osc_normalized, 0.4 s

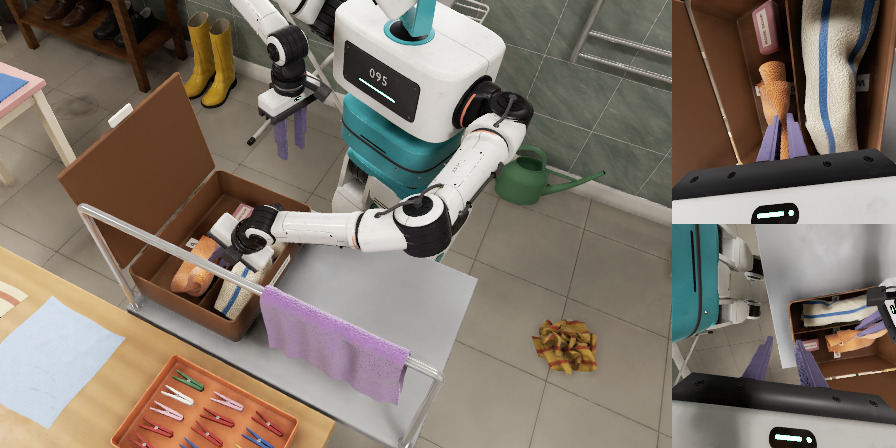R 296 -105 247, 1 0 -100, 100 3 1, 41. L 548 -77 77, 19 -51 -84, -28 79 -55, 11. Base. Camera 829 547 1066, -44 -42 -79, -72 69 4

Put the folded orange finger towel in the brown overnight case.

[0.000, 0.000, 0.000, 0.000, 0.000, 0.000, 0.37, 0.040, -0.113, -0.133, 0.009, 0.003, -0.002, 0.90, 0.000, 0.000, 0.000]
